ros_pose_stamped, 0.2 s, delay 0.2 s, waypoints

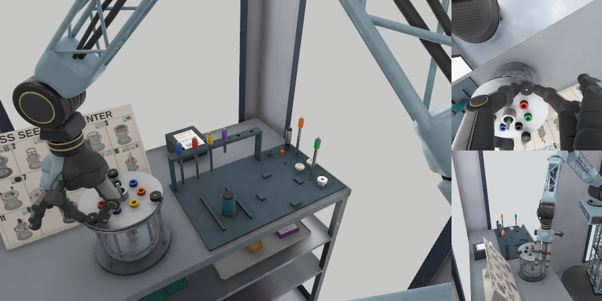R 504 504 197, 0 3 -100, 18 98 3, 24, tips 0 -25 175, 30 105 171, 0 23 177, -30 106 171. Camera 2 285 690, 81 -12 -58, -16 -99 -1
pose: {position: {x: 0.5042, y: 0.5035, z: 0.1967}, orientation: {x: -0.092, y: -0.996, z: -0.016, w: 0.001}}
gripper: {position: 0.0243}
thumb: {thumb_x: 0.0000, thumb_y: -0.0251, thumb_z: 0.1750}
index: {index_x: 0.0303, index_y: 0.1049, index_z: 0.1712}
middle: {middle_x: 0.0000, middle_y: 0.0225, middle_z: 0.1773}
ring: {ring_x: -0.0303, ring_y: 0.1063, ring_z: 0.1705}

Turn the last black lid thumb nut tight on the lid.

pose: {position: {x: 0.5043, y: 0.5041, z: 0.1953}, orientation: {x: -0.095, y: -0.995, z: -0.016, w: 0.001}}
gripper: {position: 0.0306}
thumb: {thumb_x: 0.0000, thumb_y: -0.0292, thumb_z: 0.1747}
index: {index_x: 0.0303, index_y: 0.1055, index_z: 0.1707}
middle: {middle_x: 0.0000, middle_y: 0.0246, middle_z: 0.1772}
ring: {ring_x: -0.0303, ring_y: 0.1069, ring_z: 0.1702}
